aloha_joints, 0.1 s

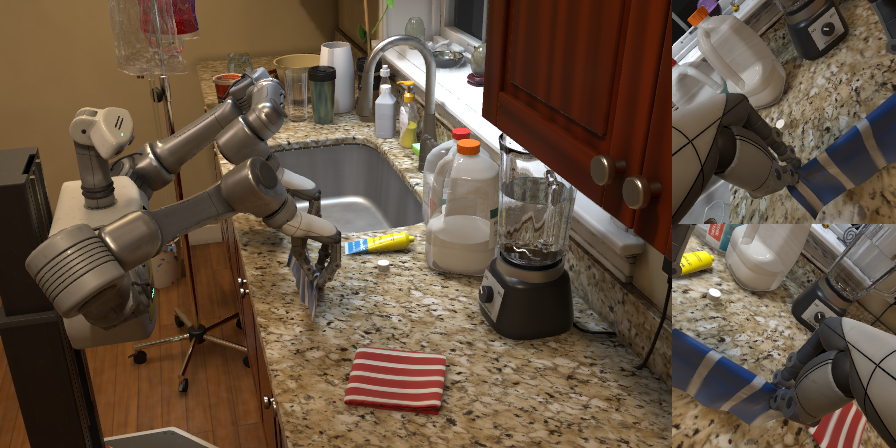R joints 17 125 13 141 102 -60 63, 450 -317 1034, 1 0 -100, 100 1 1, 0, tips 17 40 134, 25 51 135, 7 51 135, -11 51 132. L joints 119 27 -66 96 -97 97 -89, 454 -144 1035, 2 0 -100, -100 6 -2, 0, tips 17 -41 135, 26 -52 135, 3 -50 134, -11 -50 131. Torso joints 514. Camera 235 -1498 1730, 19 88 -44, 97 -22 -3
[2.081, 0.466, -1.151, 1.677, -1.690, 1.701, -1.546, 0.00, 0.017, -0.041, 0.135, 0.026, -0.052, 0.135, 0.003, -0.050, 0.134, -0.011, -0.050, 0.131, 0.300, 2.178, 0.228, 2.465, 1.775, -1.046, 1.091, 0.00, 0.017, 0.040, 0.134, 0.025, 0.051, 0.135, 0.007, 0.051, 0.135, -0.011, 0.051, 0.132, 0.514]

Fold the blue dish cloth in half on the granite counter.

[2.041, 0.464, -1.180, 1.671, -1.731, 1.666, -1.560, 0.00, 0.022, -0.081, 0.114, 0.018, -0.031, 0.124, 0.006, -0.041, 0.128, -0.011, -0.051, 0.132, 0.161, 2.222, 0.245, 2.458, 1.685, -0.942, 1.129, 0.00, 0.022, 0.077, 0.115, 0.018, 0.030, 0.124, 0.005, 0.039, 0.128, -0.011, 0.051, 0.132, 0.514]
